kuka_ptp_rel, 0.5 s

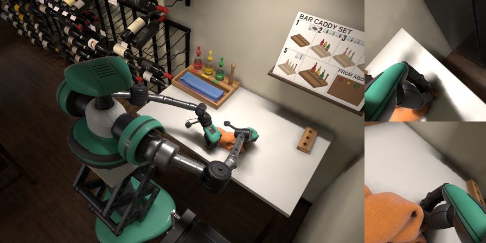R joints 55 78 -65 93 64 -38 28, 542 -437 16, 3 1 -100, 100 -6 3, 0, tips 19 45 122, 24 56 126, 6 48 122, -10 43 56, -22 42 51. L joints 73 -22 -83 46 86 -56 -42, 395 -307 15, 0 0 -100, 21 98 0, 0, tips 16 -35 125, 24 -48 125, 6 -46 125, -10 -43 56, -22 -41 51. Torso joints 235. Base. Camera -306 -697 1169, 49 41 -77, 63 -78 -1

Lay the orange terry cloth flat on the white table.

R: PTP_REL {A1 1.26, A2 1.39, A3 0.97, A4 1.88, A5 1.17, A6 -2.23, A7 -0.37}
L: PTP_REL {A1 4.19, A2 3.16, A3 -3.35, A4 6.68, A5 1.27, A6 2.07, A7 9.03}
